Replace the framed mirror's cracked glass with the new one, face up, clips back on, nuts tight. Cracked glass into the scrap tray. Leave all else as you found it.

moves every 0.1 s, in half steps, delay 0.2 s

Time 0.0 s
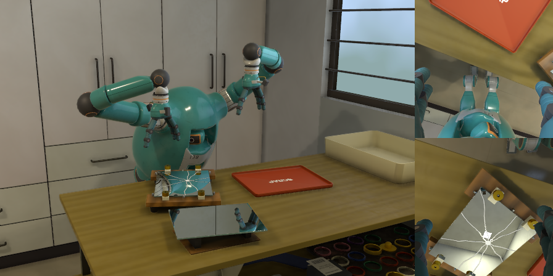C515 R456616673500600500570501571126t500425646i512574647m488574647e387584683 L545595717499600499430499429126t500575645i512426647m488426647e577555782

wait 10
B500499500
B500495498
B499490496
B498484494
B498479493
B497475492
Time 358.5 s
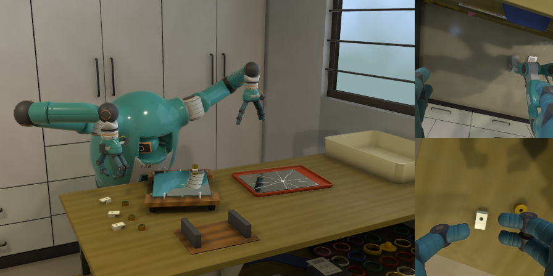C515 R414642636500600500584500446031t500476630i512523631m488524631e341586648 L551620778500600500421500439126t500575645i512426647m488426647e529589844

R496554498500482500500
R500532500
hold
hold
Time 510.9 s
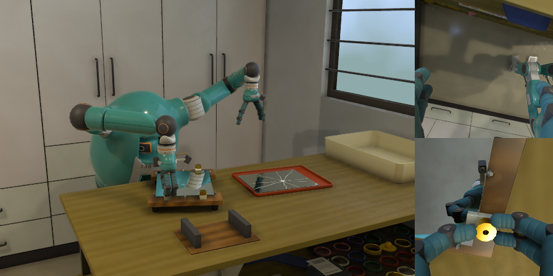C515 R467647611500600499522499403016t500484628i512515630m488518630e395585632 L551620778500600500421500439126t500575645i512426647m488426647e529589844

R496500501502616499500m500488495e498486504
R497498503500614500500m500489495
R497498503500614500500t500508495
R497500503500612497500
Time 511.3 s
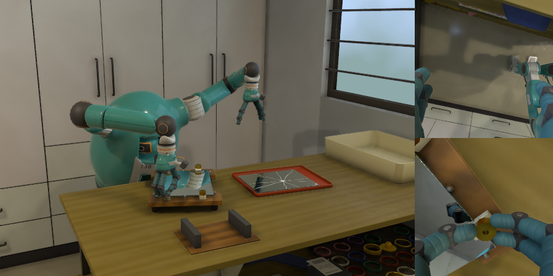C515 R467647611500600500442500418015t500484628i512515630m488518630e395583632 L551620778500600500421500439126t500575645i512426647m488426647e529589844

R498500504500612497500t500508496i500492496e498486504
R498498504502614499500m500490495
R500498506502614499500
R500498506499614498500
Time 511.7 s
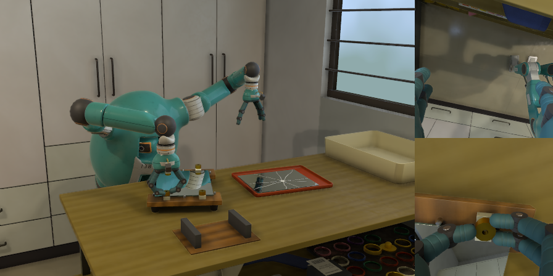C515 R466647611500600500401500487015t500483628i512514630m488517630e395581633 L551620778500600500421500439126t500575645i512426647m488426647e529589844

R501498507499614498500e502484506
R501498507502612499500t500508496i500493496
R502498506502614499500m500491496
R502498506499612498500i500494496
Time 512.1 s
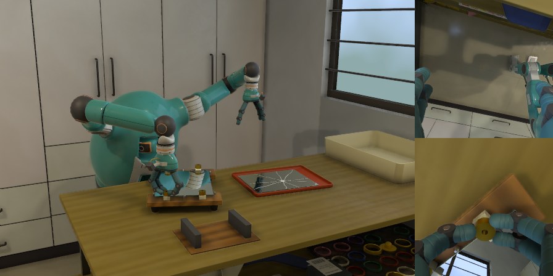C515 R466647611500600500424500565015t500483629i512514630m488517630e395579634 L551620778500600500421500439126t500575645i512426647m488426647e529589844

R505498506499612498500e505482509
R504498505500612497500e505480509
R504498505500614497500
R505498503499614498500
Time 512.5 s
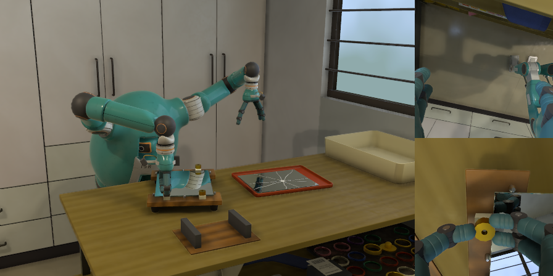C515 R466647611499600500496500600015t500483629i512514630m488516630e396576635 L551620778500600500421500439126t500575645i512426647m488426647e529589844

R505498503499612498500
R507498502500614497500e509480511
R506498500500614497500
R506498500499606498500t500506497i500496498m500494497
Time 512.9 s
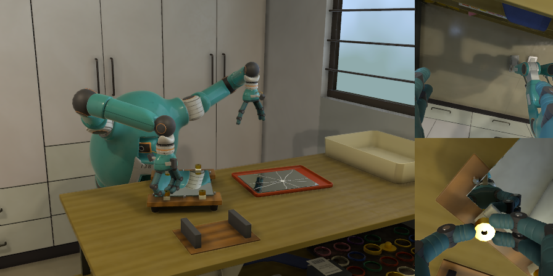C515 R466647611500600500571500571015t500483629i512514630m488516630e397574636 L551620778500600500421500439126t500575645i512426647m488426647e529589844

R506498500499568498500t500502499i500499499m500498499
Rt500499500i500501500m500501500
R504498499500506500500t500498500i500503500m500502500
Rt500497500i500504500m500504500
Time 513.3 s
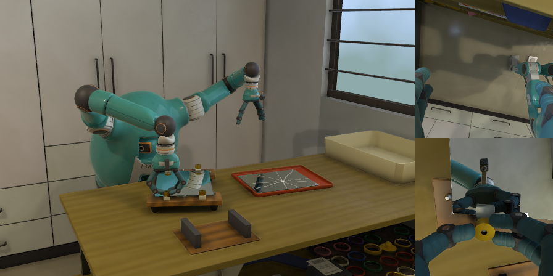C515 R466647612500600500598500518016t500482629i512514630m488516630e398570638 L551620778500600500421500439126t500575645i512426647m488426647e529589844

R503498500500500500500t500496500i500505500m500505500
Rt500496500i500506500
R500500500t500496501
Rt500499500
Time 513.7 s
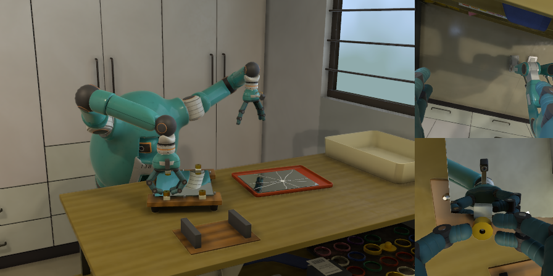C515 R467647612500600500599500517024t500478629i512518630m488520630e399570638 L551620778500600500421500439126t500575645i512426647m488426647e529589844

hold
Rt500501500i500501501
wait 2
R500500500500454500500
R500500500500408500500m500501501
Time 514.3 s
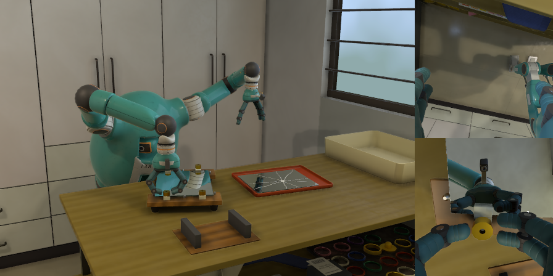C515 R466647612500600500599500517029t500476629i512522631m488522630e399570638 L551620778500600500421500439126t500575645i512426647m488426647e529589844

R500500500500390503500
R500500500500390503500e496510495
R500500500501388502500
R498500501501388502500
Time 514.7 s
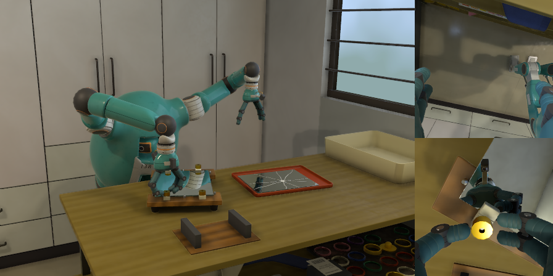C515 R467647612500600500569500572029t500476630i512522631m488522631e398573636 L551620778500600500421500439126t500575645i512426647m488426647e529589844

R498500501498386501500
R500500500498388501500
R500500500501388502500e499510496
R500500500501388502500
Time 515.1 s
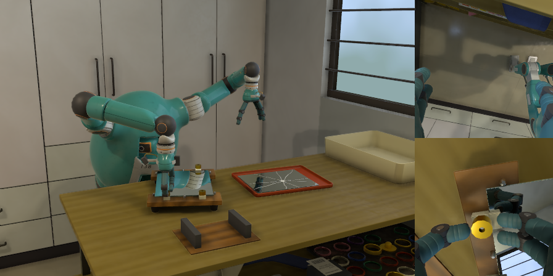C515 R466646612500600500494500600029t500476630i512522631m488522631e396576635 L551620778500600500421500439126t500575645i512426647m488426647e529589844

R500500500498388501500
R500500500498386501500
R500500500501388502500
R500500500501388502500e500508497
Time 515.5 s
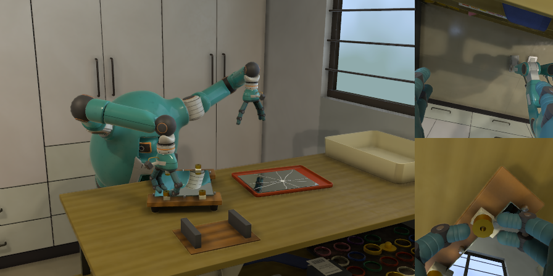C515 R466646612500600500422500562029t500476630i512522631m488522631e395578634 L551620778500600500421500439126t500575645i512426647m488426647e529589844

R500502500500390500500
R501500502500388500500
R500500500500388503500
R500500500500388503500e499506498
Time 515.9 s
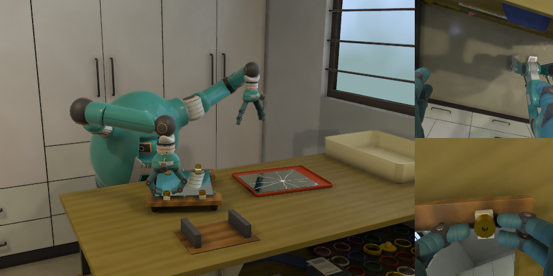C515 R466647612500600500401500485029t500476630i512522631m488522631e395581633 L551620778500600500421500439126t500575645i512426647m488426647e529589843

R500500500500388500500
R498500501500388500500
R498502501501388502500
R500500500500388503500e502506499
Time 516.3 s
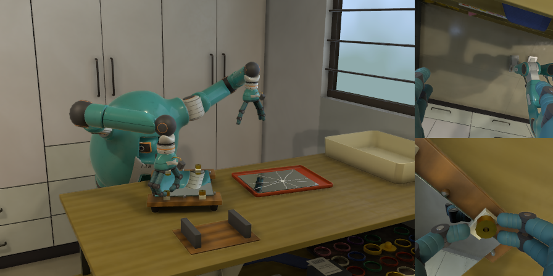C515 R466646612500600500444500417029t500476630i512522631m488522631e394583632 L551620778500600500421500439126t500575645i512426647m488426647e529589844

R500500500498388501500
R501498502500388500500t500505500i500496500m500495500
R500500500501388502500i500495500
R500500500501396502500t500505500i500495500m500494500e502504499
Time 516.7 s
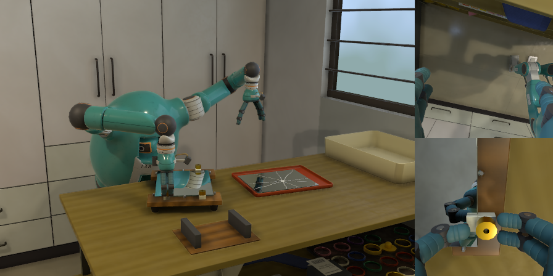C515 R466646612500600500524500403029t500476630i512522631m488522631e394585632 L551620778500600500421500439126t500575645i512426647m488426647e529589843

R500502500500434500500t500503500i500495500m500494500
R501500502500474500500t500502500i500495500m500500499
Rt500498500i500499500m500499499
Rt500504497i500496498m500494497
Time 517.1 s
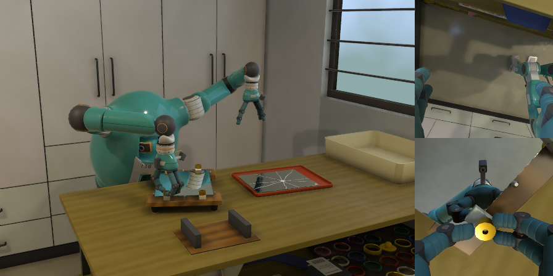C515 R466646612500600500575500433018t500482630i512516631m488517631e394586631 L551620778500600500421500439126t500575645i512426647m488426647e529589844

R500500500500508500500t500510494i500492495m500489495
R500500500500548500500t500508495i500494496m500491496
R500498500499588498500i500495497m500490496
R498498501499608498500m500490495e500488503
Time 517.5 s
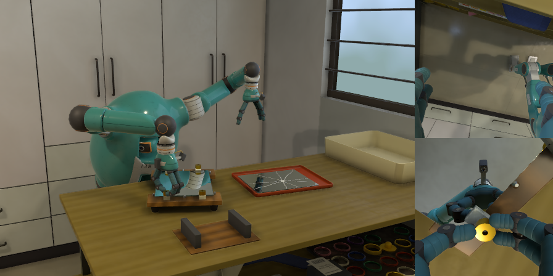C515 R466647612500600500571500430015t500483628i512514630m488517631e394586631 L551620778500600500421500439126t500575645i512426647m488426647e529589844

R498498501500612500500t500509495i500492496m500487494
R497498503502614499500t500510495i500491496
R497498503500614497500
R497498503500614500500t500509495i500492496e500484506
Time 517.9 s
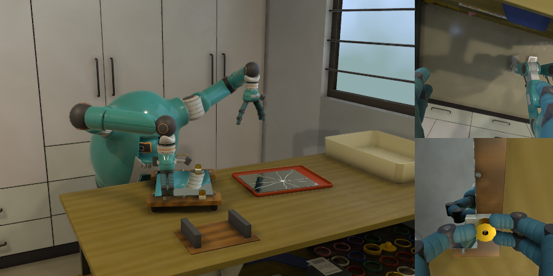C515 R467647612500600500501500400015t500483628i512514630m488517631e394585632 L551620778500600500421500439126t500575645i512426647m488426647e529589844

R497500503500612500500t500508496
R498500504500612500500i500493496m500488495
R498500504500614497500t500507496
R498500507500614497500t500507497m500489495e498486504
